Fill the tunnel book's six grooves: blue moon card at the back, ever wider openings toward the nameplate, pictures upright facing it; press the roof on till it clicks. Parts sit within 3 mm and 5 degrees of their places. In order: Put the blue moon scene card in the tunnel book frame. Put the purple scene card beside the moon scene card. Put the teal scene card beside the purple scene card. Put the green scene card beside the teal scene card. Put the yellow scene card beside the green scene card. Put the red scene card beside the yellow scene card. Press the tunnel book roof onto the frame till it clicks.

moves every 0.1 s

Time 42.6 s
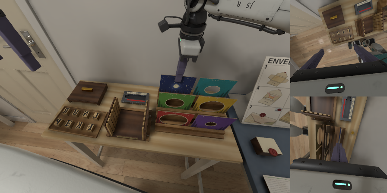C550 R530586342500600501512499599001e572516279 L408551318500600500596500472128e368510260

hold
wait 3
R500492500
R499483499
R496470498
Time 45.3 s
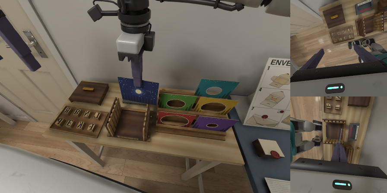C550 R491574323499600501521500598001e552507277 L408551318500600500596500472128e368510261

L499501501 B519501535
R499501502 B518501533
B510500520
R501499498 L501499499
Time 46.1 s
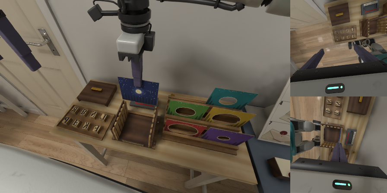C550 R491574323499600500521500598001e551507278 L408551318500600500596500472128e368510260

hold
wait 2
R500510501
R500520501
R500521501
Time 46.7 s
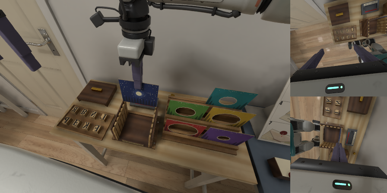C550 R491578323499600500521500598001e552509279 L408551318500600500596500472128e368510260

R501519500
R500524500
R500530500
R500534500
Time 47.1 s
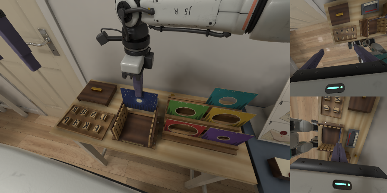C550 R491589323500600500521500598001e552513281 L408551318500600500596500472128e368510260

R500535500
R500532500
R500526500
R500517501
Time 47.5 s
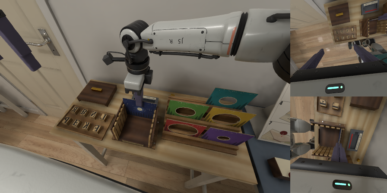C550 R491603323500600500521500598001e552520282 L408551318500600500596500472128e368510260

R500510501500500500513
hold
R500501500
hold
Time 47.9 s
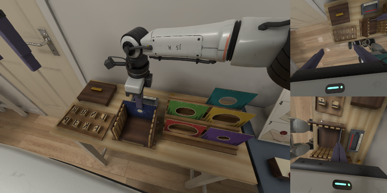C550 R491606323500600500521500598004e552522283 L408551318500600500596500472128e368510260

hold
hold
hold
hold
R500493500
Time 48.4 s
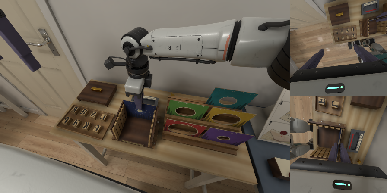C550 R491606323500600500521500598014e552522283 L408551318500600500596500472128e368510260

R501483500
R504471498
R510463496
R522464492501500500500
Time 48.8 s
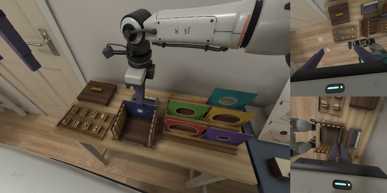C550 R493594323500600501521500598014e555515281 L408551318500600500596500472128e368510260

R533471487500500500504e535475488
R540478484
R543485483500500499507
R545490483
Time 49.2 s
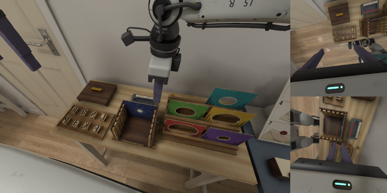C550 R510584316500600502521498598021e573506275 L408551318500600500596500472128e368510260

R546494483499500500503
R547498482499500500500
R547501482500500499503
R546504482e536499475
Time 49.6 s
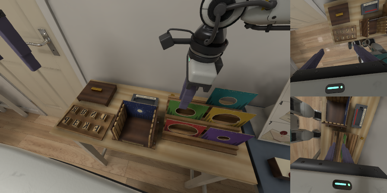C550 R530582309500600503521497598027e592505265 L408551318500600500596500472128e368510260

R546506482499500499503
R546508483
R546511483
R544515483
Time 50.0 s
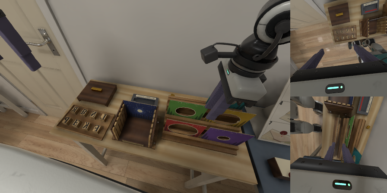C550 R551586301500600502521498598030e609508253 L408551318500600500596500472128e368510260

R542517483
R538519485e523512472
R532519488e517510477
R522515492
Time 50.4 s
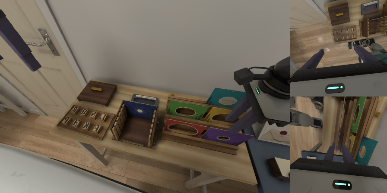C550 R568594295500600502521498598030e620514240 L408551318500600500596500472128e368510260

R512510495
R505505498
hold
hold
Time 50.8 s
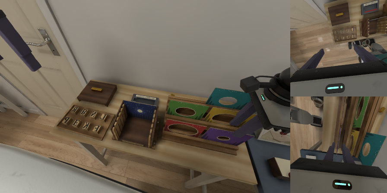C550 R571597293500600502521498598030e621516238 L408551318500600500596500472128e368510260

hold
R500505501
R500511501501500500500
R500517500
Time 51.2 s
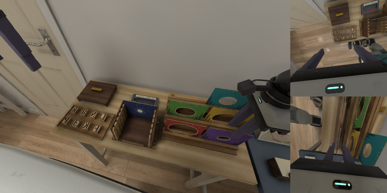C550 R571600294501600503521497598030e621517238 L408551318500600500596500472128e368510260

R500519499
R500514500
R500509500
hold
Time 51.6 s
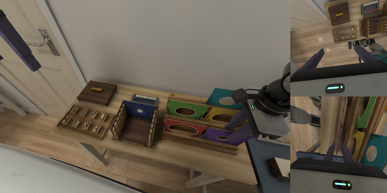C550 R571606293500600503521497598030e622519240 L408551318500600500596500472128e368510260

hold
R500500500500500500470
hold
hold
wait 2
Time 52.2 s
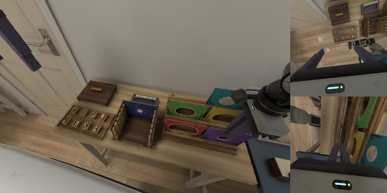C550 R571606293500600503521497598003e622519240 L408551318500600500596500472128e368510260

hold
hold
R500500501
hold
hold
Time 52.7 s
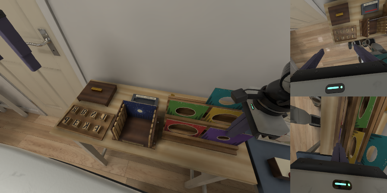C550 R571606293500600502521498598001e622519240 L408551318500600500596500472128e368510260

R500492500
R500481500
R500467500e498485493
R500455501e497480492
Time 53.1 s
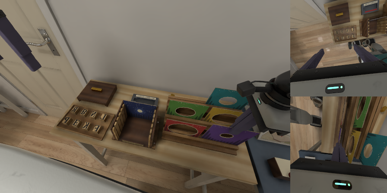C550 R571598293500600503521497598001e621516238 L408551318500600500596500472128e368510260

R500449500e497481492
R499449500e496483494
R494454501e492482499
R487461504e488481507
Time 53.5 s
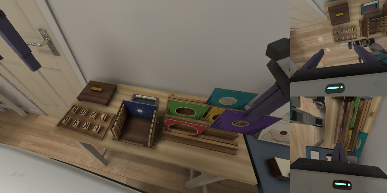C550 R570575294500600503521497598001e619508235 L408551318500600500596500472128e368510260

R472472509e481481519
R459482513499501500500e474481529
R452490515e469483533
R450496516e467487534
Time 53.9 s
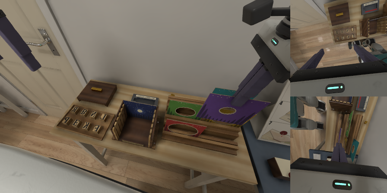C550 R554566299501600502522498598001e608499246 L408551318500600500596500472128e368510260

R449501515e465491533
R450504515e463494531
R450506516500499501500e461497529
R450507516
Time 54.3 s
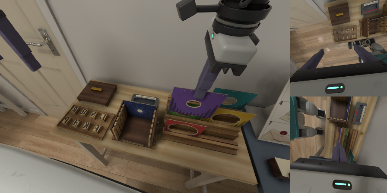C550 R531568305501600501521499598001e591496261 L408551318500600500596500472128e368510260

R450508516500500501500
R451509515
R451510515
R452512516
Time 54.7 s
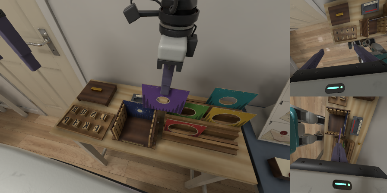C550 R509571312501600500521500598001e572499271 L408551318500600500596500472128e368510260

R455512515
R461511513e460509510
R472508510e471507506
R484506506e483505504
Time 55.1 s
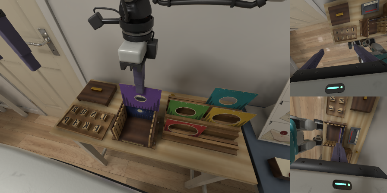C550 R492576317501600500521500598001e554503276 L408551318500600500596500472128e369510260

R494503503500500501500
hold
hold
R500500500
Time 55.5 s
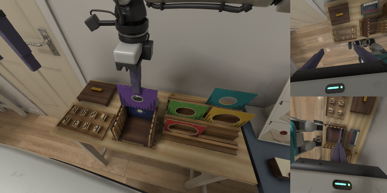C550 R490577318500600500521500598001e552504277 L408551318500600500596500472128e368510260

hold
R500504501
R500509501
R500514500
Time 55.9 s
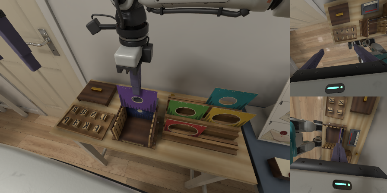C550 R490580318500600500521500598001e553505277 L408551318500600500596500472128e368510260

R500517500
R500523500
R500530500
R500535500
